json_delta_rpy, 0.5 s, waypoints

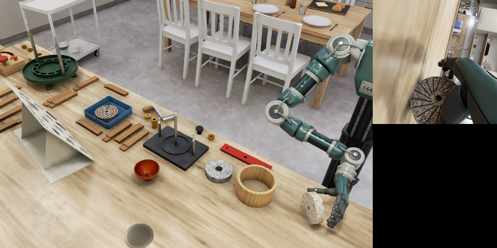R 485 26 42, 67 -52 -53, 63 77 4, 96, tips -4 -24 115, 23 120 117, 4 121 122, -14 119 117, -33 115 94. Base. Camera 1375 120 1020, -61 -49 -63, -63 77 2

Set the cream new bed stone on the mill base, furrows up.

{"arm": {"position": {"x": 13.7, "y": -12.9, "z": 0.2}, "rotation": {"roll": -0.1, "pitch": 0.0, "yaw": 0.3}, "thumb": {"thumb_x": 0.0, "thumb_y": -0.8, "thumb_z": -0.4}, "index": {"index_x": 0.0, "index_y": 0.5, "index_z": 0.5}, "middle": {"middle_x": 0.0, "middle_y": -0.2, "middle_z": 0.3}, "ring": {"ring_x": 0.2, "ring_y": -0.5, "ring_z": 0.5}, "little": {"little_x": -0.1, "little_y": 0.4, "little_z": 0.0}}, "base": {"forward": 0.0, "left": -0.1, "turn_left": 0.0}}
